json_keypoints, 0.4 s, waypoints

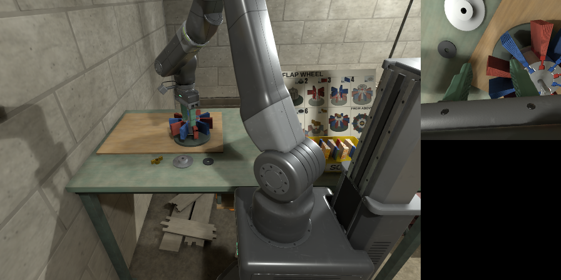R 336 -385 148, 0 -1 -100, 59 -81 0, 50. Base. Camera 214 399 558, 4 -84 -54, -100 -3 -3
{"arm": {"points": [336.3, -384.3, 267.8, 315.4, -356.8, 147.6, 356.7, -413.4, 147.9]}, "base": [0.0, 0.0, 0.000]}

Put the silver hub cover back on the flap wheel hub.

{"arm": {"points": [358.1, -315.5, 212.2, 337.4, -287.6, 92.2, 378.7, -344.1, 92.3]}}
